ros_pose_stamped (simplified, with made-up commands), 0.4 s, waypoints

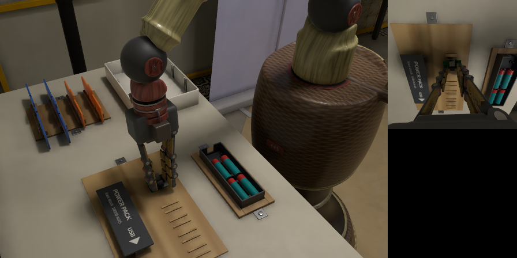R 611 -18 36, 3 10 -99, -98 21 -1, 26. Camera 951 455 650, -53 -56 -64, -73 69 -1
pose: {position: {x: 0.6107, y: -0.0176, z: 0.0364}, orientation: {x: -0.629, y: 0.776, z: 0.030, w: 0.042}}
gripper: {position: 0.0260}

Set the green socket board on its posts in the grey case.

pose: {position: {x: 0.6107, y: -0.0176, z: 0.0364}, orientation: {x: -0.625, y: 0.779, z: 0.034, w: 0.036}}
gripper: {position: 0.0070}
